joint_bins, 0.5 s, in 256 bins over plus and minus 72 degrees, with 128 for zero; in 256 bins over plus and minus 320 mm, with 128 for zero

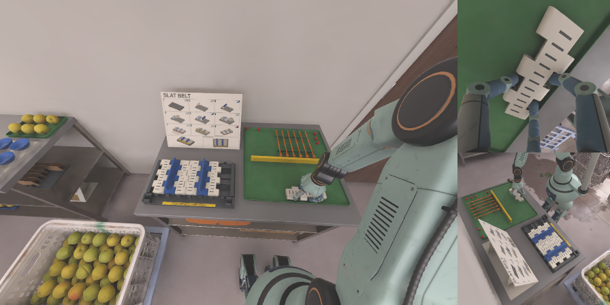R joints 18 26 128 9 18 156, 335 -120 821, 0 0 -100, -100 4 0, 60, tips 0 -38 147, 32 19 147, -33 19 146. Torso joints 258. Base. Head 2 53. Camera 48 213 1498, 61 2 -79, 4 -100 0

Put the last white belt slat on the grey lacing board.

128 128 128 128 128 128 62 128 133 128 125 126 128 133 125 128 128 128 128 128 128 128
